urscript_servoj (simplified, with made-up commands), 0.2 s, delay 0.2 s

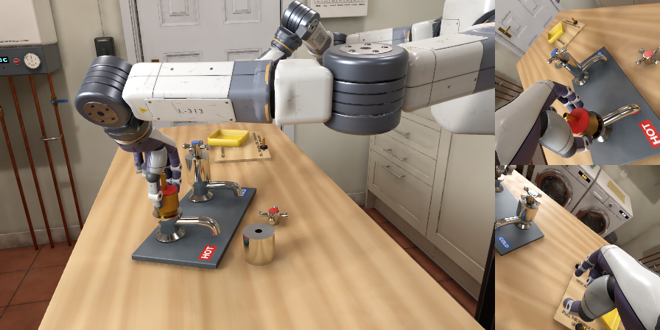R joints 81 24 -70 107 55 -87 56, 543 5 172, 0 0 -100, 93 36 0, 25, tips 15 19 124, 15 75 126, 7 44 74, -10 40 66, -21 40 59. L joints 84 47 -80 43 121 -89 -89, 631 394 95, 0 -1 -100, -10 99 -1, 45, tips 15 -17 124, 24 -77 126, 7 -77 126, -10 -40 66, -22 -39 59. Torso joints 693. Base. Camera 335 944 368, 24 -91 -35, -97 -24 -4
right: servoj([1.4180, 0.4223, -1.2295, 1.8754, 0.9683, -1.5228, 0.9761])
right: rq_move(187)
right: set_thumb([0.015, 0.019, 0.124])
right: set_index([0.015, 0.075, 0.126])
right: set_middle([0.007, 0.044, 0.074])
right: set_ring([-0.010, 0.040, 0.066])
right: set_little([-0.021, 0.040, 0.059])
left: servoj([1.4587, 0.8147, -1.3946, 0.7512, 2.1043, -1.5555, -1.5447])
left: rq_move(136)
left: set_thumb([0.015, -0.017, 0.124])
left: set_index([0.024, -0.077, 0.126])
left: set_middle([0.007, -0.077, 0.126])
left: set_ring([-0.010, -0.040, 0.066])
left: set_little([-0.022, -0.039, 0.059])
set_torso([0.693])
set_base([0.000, 0.000, 0.0000])

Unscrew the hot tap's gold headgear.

right: servoj([1.4173, 0.4231, -1.2290, 1.8744, 0.9691, -1.5213, 0.9748])
right: set_little([-0.022, 0.040, 0.059])
left: servoj([1.4854, 0.6957, -1.4025, 0.5477, 2.0705, -1.7212, -1.7663])
left: rq_move(135)
left: set_thumb([0.015, -0.016, 0.124])
left: set_index([0.024, -0.076, 0.126])
left: set_ring([-0.010, -0.040, 0.065])
left: set_little([-0.021, -0.039, 0.060])
set_base([0.000, 0.000, -0.0001])
